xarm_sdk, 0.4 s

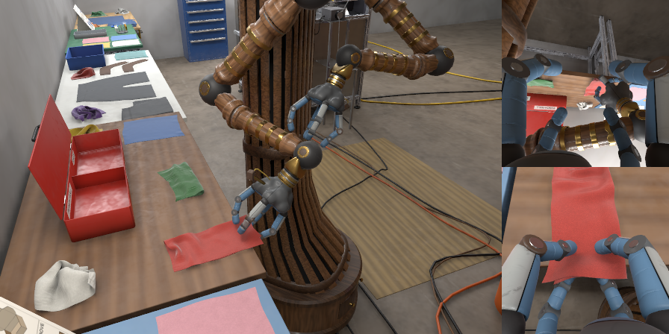R 15 -563 881, -48 -51 -72, -16 85 -50, 45, tips 0 -31 179, 33 0 179, 0 33 179, -32 0 179. L 83 -223 1049, -27 -51 -82, 90 17 -41, 100, tips 0 60 179, 60 0 179, 0 -59 179, -60 0 179. Base. Camera 443 -1317 1599, -41 76 -51, 89 45 -3
right.set_servo_cartesian([15.1, -563.1, 880.7, -145.4, -29.4, 172.1])
right.set_gripper_position(195)
right.move_thumb(0.0, -31.3, 178.9)
right.move_index(32.8, 0.2, 178.6)
right.move_middle(-0.2, 33.2, 179.1)
right.move_ring(-31.6, 0.1, 178.9)
left.set_servo_cartesian([83.0, -222.9, 1048.9, -153.6, 24.2, 112.4])
left.set_gripper_position(434)
left.move_thumb(0.0, 59.9, 179.1)
left.move_index(59.5, 0.0, 178.9)
left.move_middle(0.1, -59.4, 179.1)
left.move_ring(-59.5, 0.1, 178.9)
base.move(0.0, 0.0, 0.0)

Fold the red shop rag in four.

right.set_servo_cartesian([16.8, -561.5, 880.5, -145.9, -29.1, 172.4])
right.set_gripper_position(135)
right.move_thumb(0.0, -24.6, 178.9)
right.move_index(26.3, 0.2, 178.7)
right.move_middle(-0.2, 24.6, 179.1)
right.move_ring(-25.9, 0.1, 178.7)
left.set_servo_cartesian([83.2, -223.0, 1048.9, -153.6, 24.2, 112.4])
left.move_thumb(0.0, 60.1, 179.1)
left.move_index(59.8, 0.0, 178.9)
left.move_middle(0.1, -59.6, 179.1)
left.move_ring(-59.8, 0.1, 178.9)
